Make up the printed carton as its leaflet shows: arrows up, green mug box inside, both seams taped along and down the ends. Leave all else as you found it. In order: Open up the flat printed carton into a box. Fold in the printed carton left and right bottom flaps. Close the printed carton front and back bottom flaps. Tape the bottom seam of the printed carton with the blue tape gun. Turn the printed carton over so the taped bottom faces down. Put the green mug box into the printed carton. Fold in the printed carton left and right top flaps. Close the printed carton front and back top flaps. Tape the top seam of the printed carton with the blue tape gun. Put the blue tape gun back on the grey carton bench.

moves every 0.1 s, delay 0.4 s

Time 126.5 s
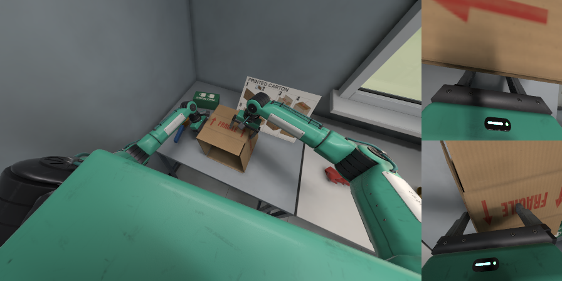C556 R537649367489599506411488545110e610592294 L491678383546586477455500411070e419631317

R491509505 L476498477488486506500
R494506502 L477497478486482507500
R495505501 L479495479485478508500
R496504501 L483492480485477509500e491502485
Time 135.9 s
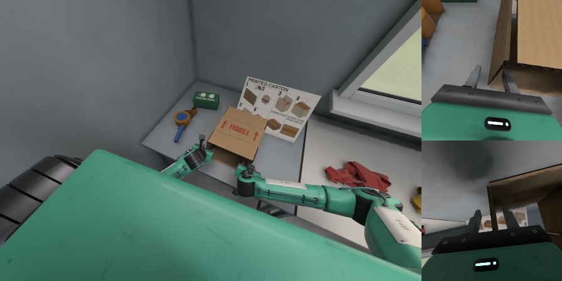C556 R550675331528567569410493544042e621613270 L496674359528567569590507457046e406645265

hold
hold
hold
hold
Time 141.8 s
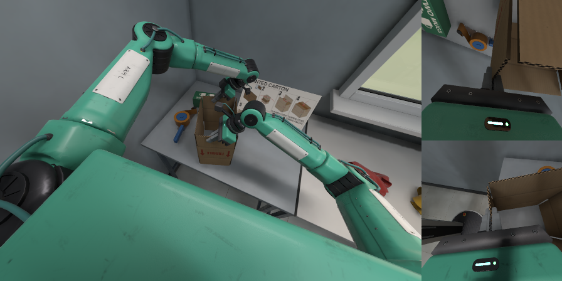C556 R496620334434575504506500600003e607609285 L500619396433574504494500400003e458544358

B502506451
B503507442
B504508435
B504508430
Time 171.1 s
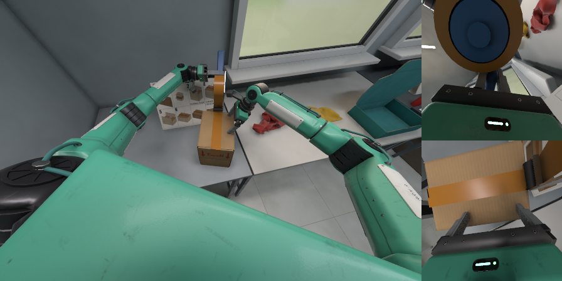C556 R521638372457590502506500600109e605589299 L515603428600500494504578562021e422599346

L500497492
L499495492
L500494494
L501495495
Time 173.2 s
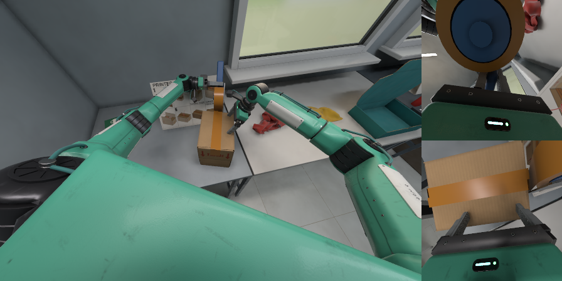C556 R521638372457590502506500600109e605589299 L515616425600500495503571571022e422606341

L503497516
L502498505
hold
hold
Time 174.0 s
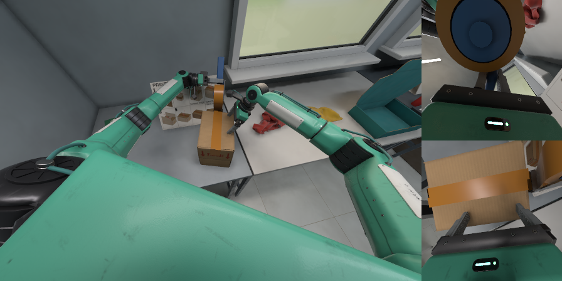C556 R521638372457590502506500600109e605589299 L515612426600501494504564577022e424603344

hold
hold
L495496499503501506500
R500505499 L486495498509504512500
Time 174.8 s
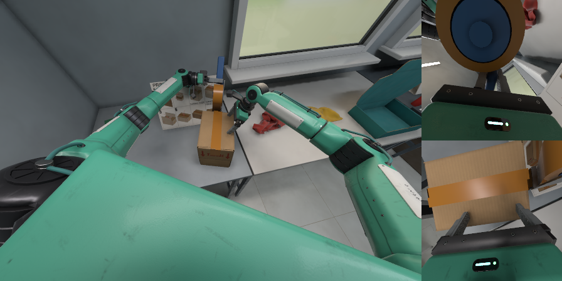C556 R521638372457590502506500600109e605589299 L514611426599507493501560580022e422602344

R524496491502500518500 L444509467514513518500e457481488
R524505490502500520500 L446512466512513515500e460484485
R521516489502500522500 L446516466511513513500e462487481
R517526488502500523500 L447518465511513512500
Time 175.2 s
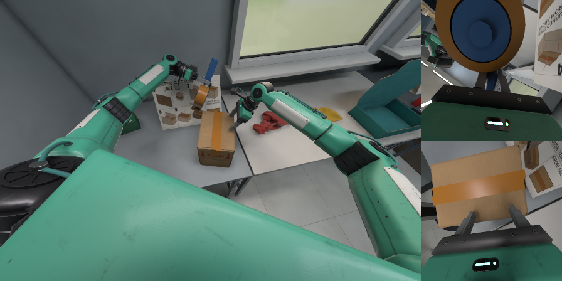C556 R524634371450587503506500600079e608589296 L494613419590540484500538593022e408592343

R512533487502500523500 L448519463510513511500
R508536487502500523500 L449519461509512510500
R502538489502500523500 L449520461509512510500
R496536491502500523500 L450521462508512510500
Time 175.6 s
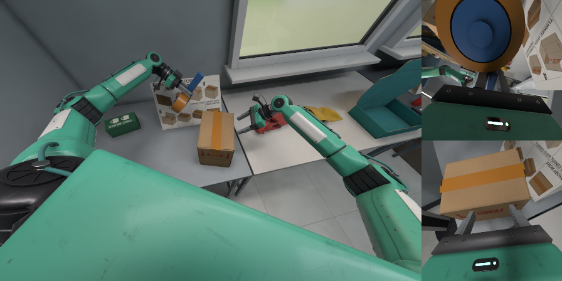C556 R533637368429570505506500600079e617601283 L473618407576561479510522597022e387585336

R494527494501500518500e471522498 L451522462508511509500
R494517497501500513500e478511504 L452522462508511509500
R496507499 L452522462507511509500
R499502498 L454522462507511509500
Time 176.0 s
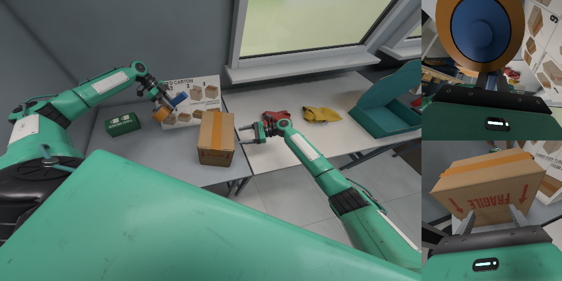C556 R536653364409540506506500600079e613619271 L451627391562575477526509596022e370579323

R501499499500500500500 L454522463507511509500
L453523463507511509500
R501499499 L453523464507511508500
L454524465507511509500
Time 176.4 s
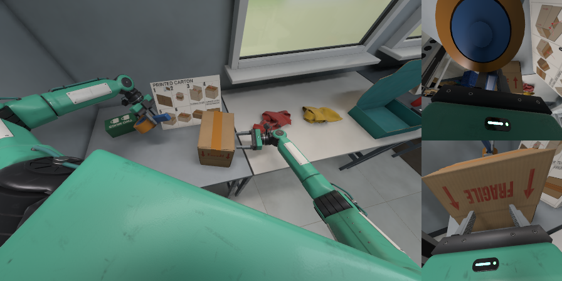C556 R534662362402520506506500600079e604625270 L429638375547585477541502591022e358568309

L454525465507511510500
L453525466507511510500
L452526467507512510500
L453527468507513511500e498488491
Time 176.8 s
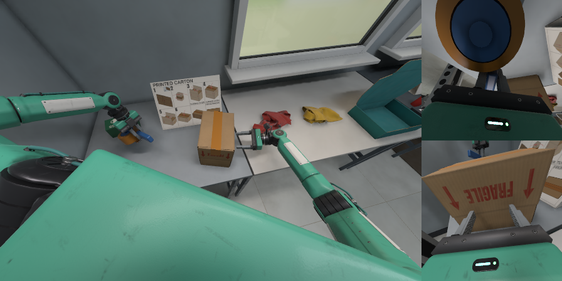C556 R534662363402520506506500600079e604625270 L409649359533592480556497583022e351553298

L452528470507513512500e499493495
L454529473507514512500
L458530476507515509500
L466528481506515504500
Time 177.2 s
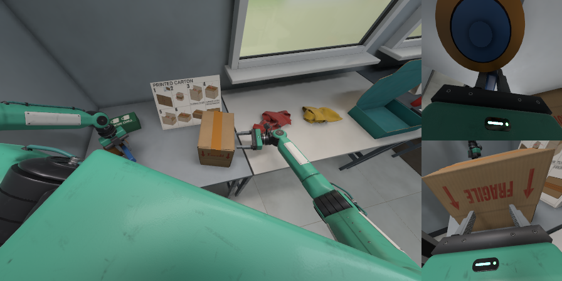C556 R534662363402521506506500600079e604625270 L385664342515598487573498569022e350542293

L479520489505512501500
L492512495504508500500
L498508498
L500508499501501501500
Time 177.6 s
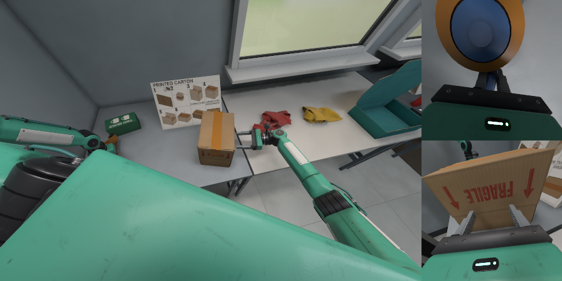C556 R534662363402521506506500600079e604625271 L366678331500600495586502550022e350541292

L500506500
L500504500502500501540
L500501499501500500540
L501499498500500500540
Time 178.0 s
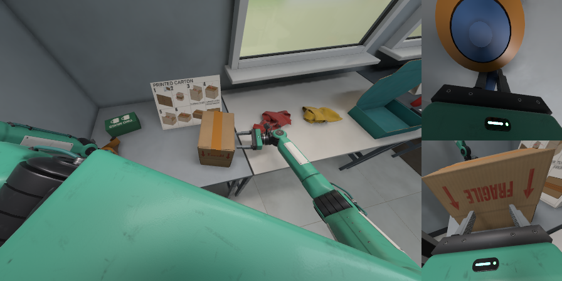C556 R534662363402521506506500600079e604625270 L362684329500600499591500541022e350544293

L501499499500500500527
hold
hold
hold
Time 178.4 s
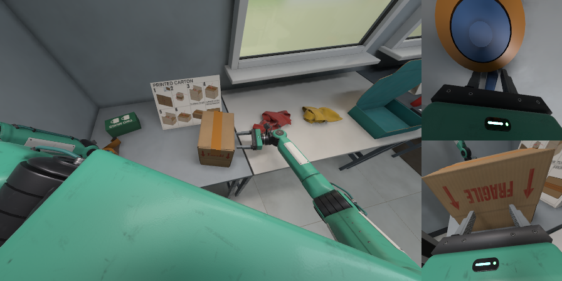C556 R534662363402521506506500600079e603625271 L362687329500600500591500541054e350546294

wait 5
L500498499
hold
L500499499
hold
hold
L501488497502498503510
L504476494504497505500
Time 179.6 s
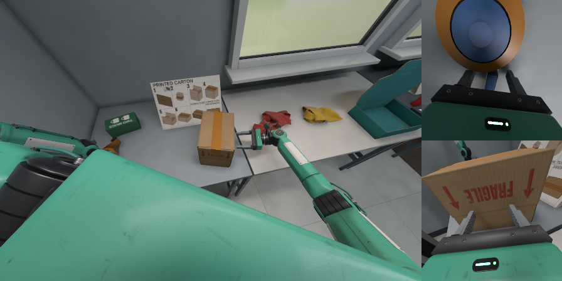C556 R534662363402521506506500600079e604625271 L362686329500600500591500541070e350546294

L511464489505496506500
L519455484506495505500
L530450484506498498500
L540450486505504492500
L548454491505516490500e507463483
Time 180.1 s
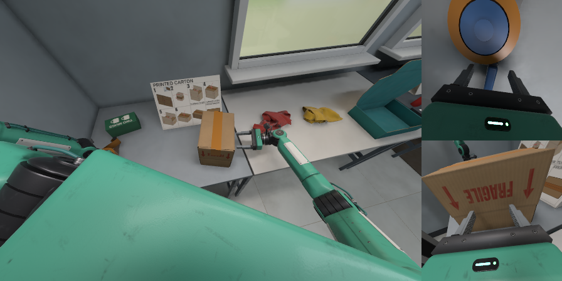C556 R534662363402521506506500600079e604625270 L363680328495600504590503544080e350541292

L554459497505526490500e509469491
L558465505506530491500e511476504
L561471511507530491500e511484514
L563477517507530490500e509494521
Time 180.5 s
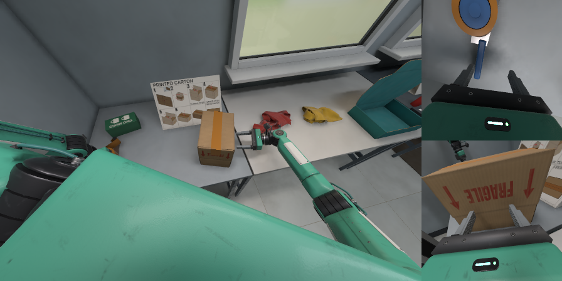C556 R534662363402520506506500600079e603625271 L377658323499599513591496541080e351522285

L563483522508529489500e508503528
L562490525509528488500e507512534
L560496527510527488500e505521537
L555501529510524488500e498535529
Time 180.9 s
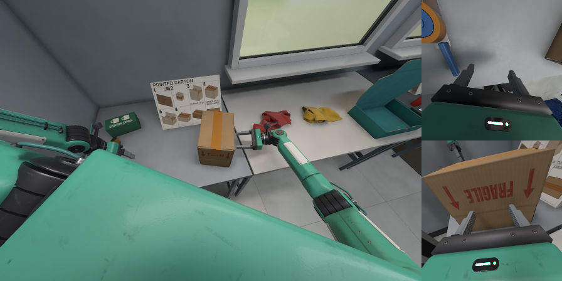C556 R534662363402521506506500600079e603625271 L403644326519596518598481497080e355511284

L550505528510522488500
L548509528511521487500
L546511528512521486500
L545515529513521484500
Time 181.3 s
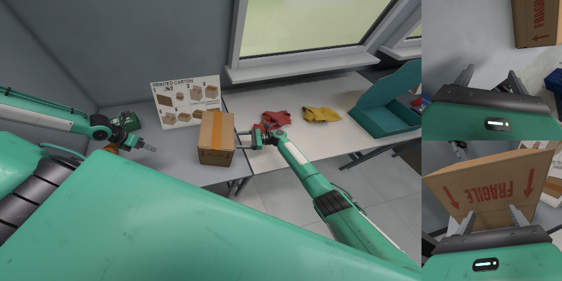C556 R534662363402521506506500600079e603625271 L426640337540590517586470458080e358516298

L546519530514521483500
L545522528516521482500
L540523525517520481500
L535523520518519479500
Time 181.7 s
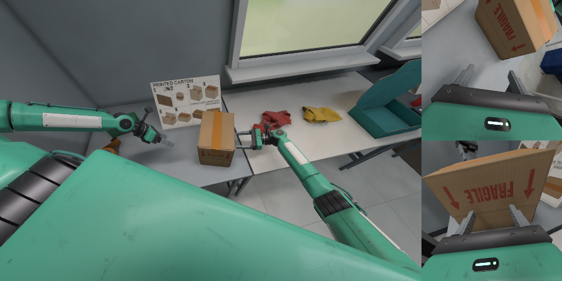C556 R534662363402521506506500600079e604625271 L450645351564576513556465425080e352547299

L531521515520518476500
L524516509519514477500
L516509504515509482500
L508503500510505489500
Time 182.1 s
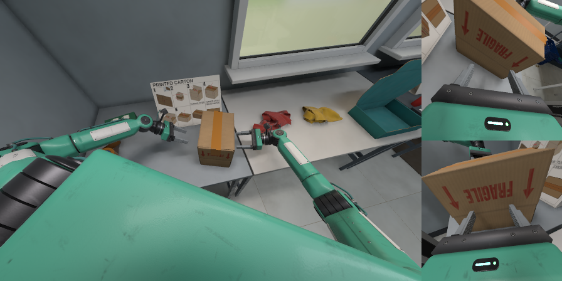C556 R534662363402521506506500600079e603625270 L469655364586552503519475405080e360594296

hold
L501499499501500499500
hold
hold
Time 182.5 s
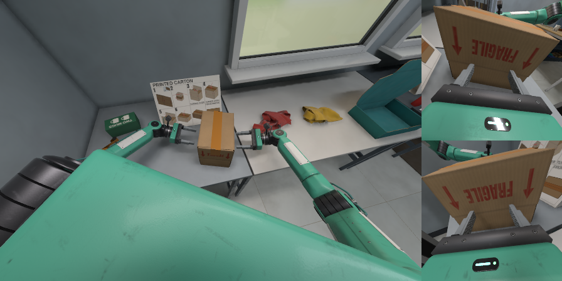C556 R534662363402521506506500600079e603625270 L478661368597523495495498400080e379622292

R494502501 L509502498
R488504502 L518504498
R487503502 L518502498
R490501500 L513500498
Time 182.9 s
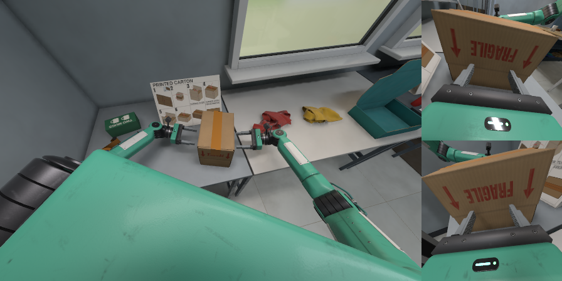C556 R534662363402521506506500600079e603625270 L478661368598521494494500400080e382624291

R491499499 L509499498
R492498499 L508499498
L508499498500500500500
hold
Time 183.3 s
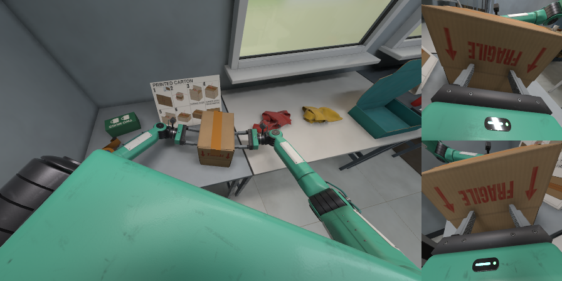C556 R529663364402521506506500600079e600626272 L484663367598521494494500400080e385627292

hold
R492496498 L507497498
R493494498 L506494498499499500500e499497504
R493488498496501501500 L506488497495499501500
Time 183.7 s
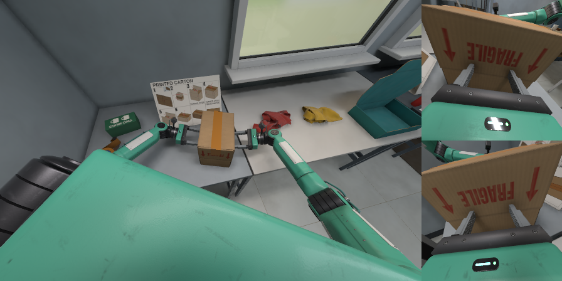C556 R529663364402521506506500600079e599626272 L485663368598521493493500400080e386627293

R493482498491501501500 L506482497490500501500
R494476498485500502500 L507477497484499500500
R494473497479500503500e507490508 L507474495479499500500
R494473495473501504500e508490507 L508474494473499500500
R494475493468502505500e505493505 L508475493467499500500
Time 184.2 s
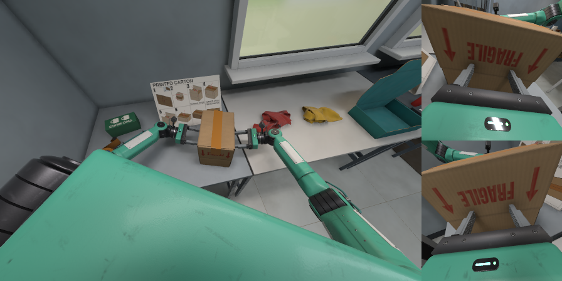C556 R529662364402521506506501600079e601626272 L485662368597521493493499400080e384625294

R494480493464503507500e502496503 L508480492463498500500
R494486493461505508500e501499500 L509486491460497499500
R494492492458506508500e502503495 L509492490457495499500
R494496491456507507500e503505491 L509495489455493499500e500504494
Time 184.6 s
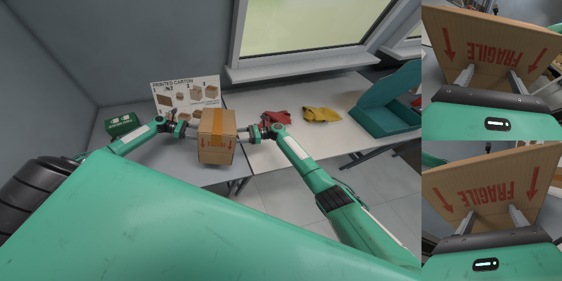C556 R529652363402519500506529596079e605622274 L485652367597519488494472404080e381620298

R493498491453509507500e508506486 L509498488453491500500e502511484
R494500490451511506500e513504482 L509499488451491502500e503514478
R495501489451511503500e516502481 L509499489451491504500e501511479
R496502490450510502500e515501481 L508500489451490505500e494501486
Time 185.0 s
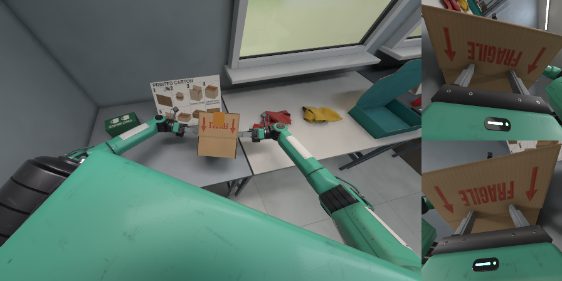C556 R530645360400506497503581558080e607621273 L486645364598508483497418443080e379617300

R495505491452509500500 L507502490453491507500e491495493
R494507491454508499500 L507505491455493507500
R495510491456505499500 L508508492457494507500
R495513491458503499500 L508511492460496507500
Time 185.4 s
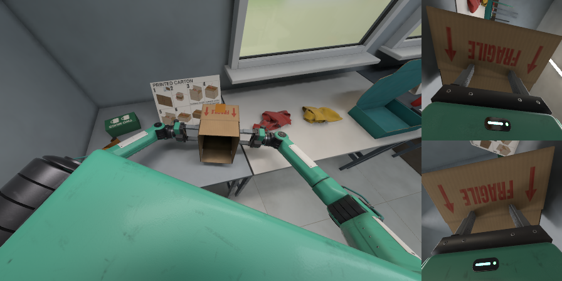C556 R530645357401499510498599488080e613623265 L487645361600502495502401513080e378621291

R494517492462502499500e501493508 L507515493464497506500
R493520492467501500500e495498509 L507519493468498506500e505497515
R493522494472500501500e493498512 L507520495472499504500e510506509
R493521496476500501500e488503512 L507520496476499503500e512510507
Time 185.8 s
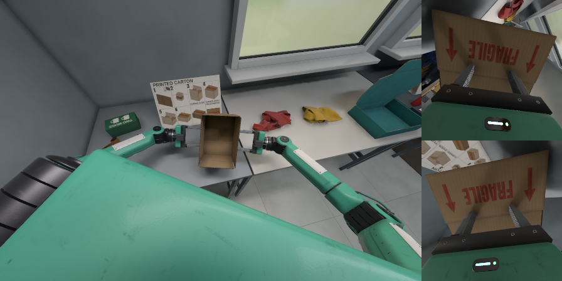C556 R531648354402510519493567426079e622618261 L488648358599512502507433574080e372614292

R493518497481500501500e485508508 L506518497481499502500e511508507
R493515497486500501500e486508507 L506515497486499501500
R493510498492499501500 L507511498492498501500
R494508498 L506506498
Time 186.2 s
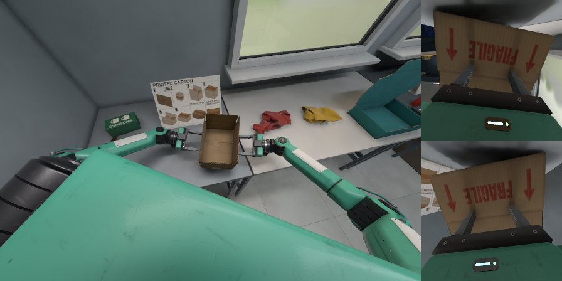C556 R532657352403519513491522403079e622616264 L488657356598521495509478597080e372611298

R499505496500500500500 L500502499
R506503496 L495500500
R507500498 L494499500
L497498499500500500500
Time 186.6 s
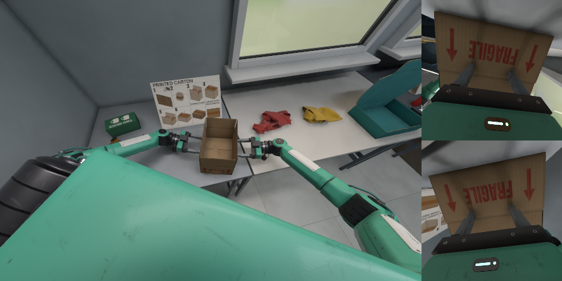C556 R532664352402520508492500400079e618618266 L488664356597522491509500600080e375613300

hold
hold
R505498497508498496471 L495496500504503503530
R510495495518496491500 L487492501508508507500
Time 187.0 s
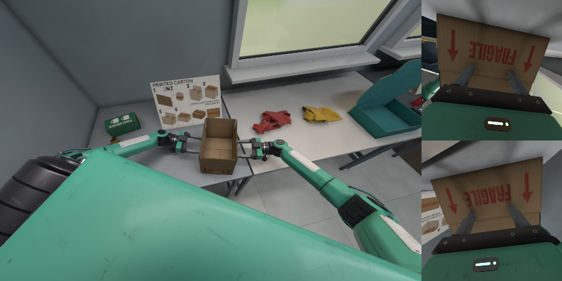C556 R533665351402520508492500400079e618619265 L486665356597522492508500600080e374613299

R514491490525493488500 L472489507513516514500
R516489485529490486500e523484489 L458489512516522519500
R516488481530488485500e525482487 L447490518517525518500
R515487478530487485500e525483484 L440492521516528515500
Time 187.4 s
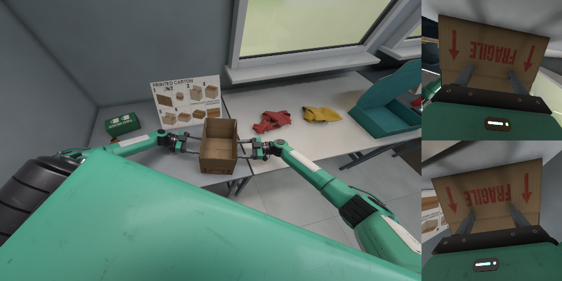C556 R534665350403522508493505400073e619618265 L485664356597523491510498599091e374612299

R513487476530486485500e523484483 L438493522515529512500
R510486475529485485500e520483484 L438494522515529509500
R507487475528484486500e518484485 L438495522515529506500
R504488476529483486500e516485487 L437495523514529504500
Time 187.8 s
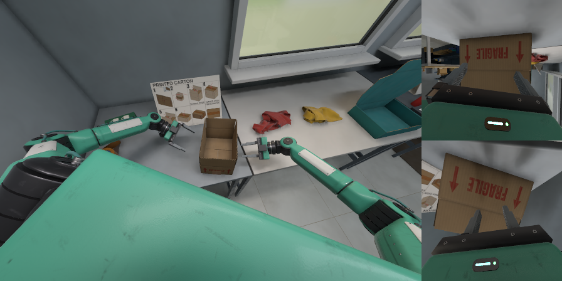C556 R540661345408538508512546412050e629612259 L468660361582549472541483589110e369597309

R501488477528483485500 L438495523514529503500
R499488478528483485500 L438494523515529501500
R495489479528483485500 L438494522515529500500
R493489481527483484500 L438494522515529499500
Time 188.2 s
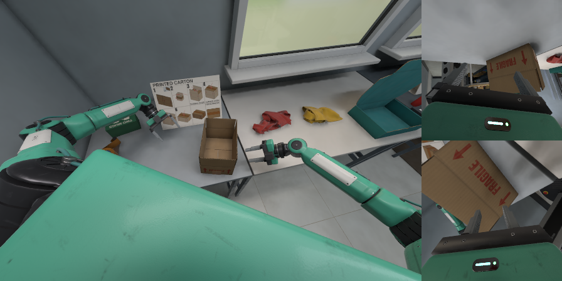C556 R545655334416554510542574447050e639604251 L440658371557568455577473558110e370590316

R491490482527483484500 L437494522516529499500e501486508
R488491484527483483500 L438493522517528498500
R487490485527484482500 L438492522517528498500
R486490487526484481500 L438492522518528499500
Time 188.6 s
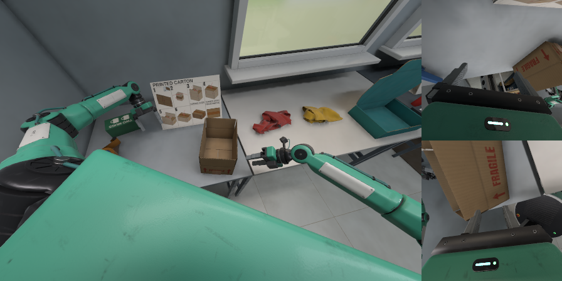C556 R544651325427566516567574495050e645598246 L412655382535580451593467513110e372587321

R484491488525485479500 L438492523520528500500
R483490490525486478500 L440494522521529501500
R483490492524486477500 L448496520521529503500
R483491493523487476500e483511526 L460499516520527504500
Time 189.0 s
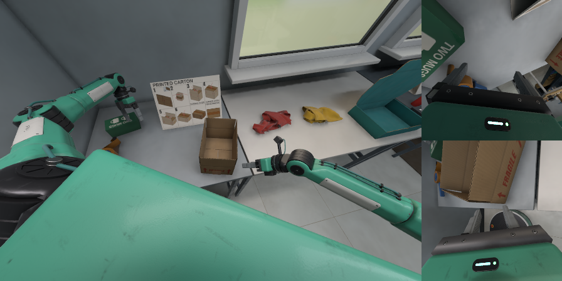C556 R540647318440574529578547541050e647596245 L384653392519590460588466465110e371581322

R484491494522488474500 L476502510516520504500
R485491495521489473500 L490503504510512503500
R487491496520490471500 L498502501505506502500
R489492497518492469500
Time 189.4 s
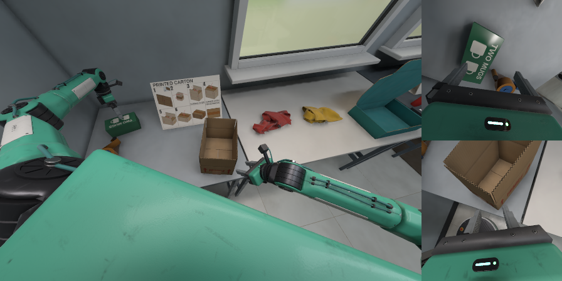C556 R533643314454577545575506566050e642600251 L361650400507598481567481428110e367576319

R491493498515493468500e459504546
R494494499513495468500e459498545
R498495499510497473500
R501497499506498481500
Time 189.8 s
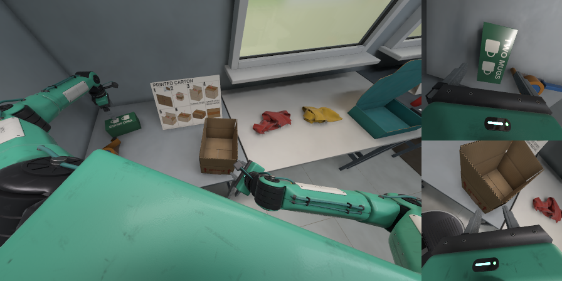C556 R526639312477572566549450571050e631606265 L351652405499600499546500411110e363574315

R502499498502499489500
hold
R501500499500501500500
hold
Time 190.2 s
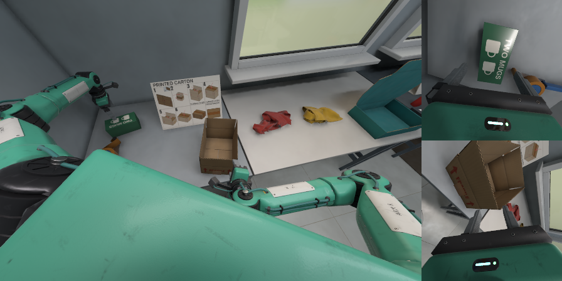C556 R523636312499562579517423561050e614606282 L352652404499600500546500411110e363574314

L500500499
L501510498
L502521497501501500500
L503528497
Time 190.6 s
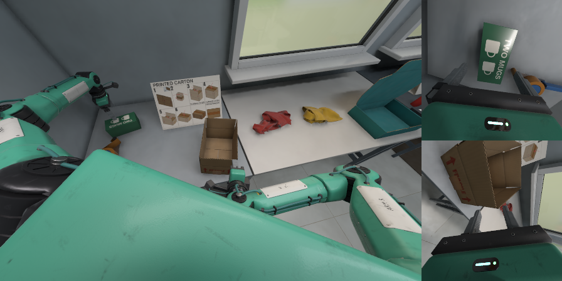C556 R523636312507559581505419558050e611606285 L352652404499600500546500411110e363574314

L502530497
L502532497500500499500
L501531498
L501525499e513514510
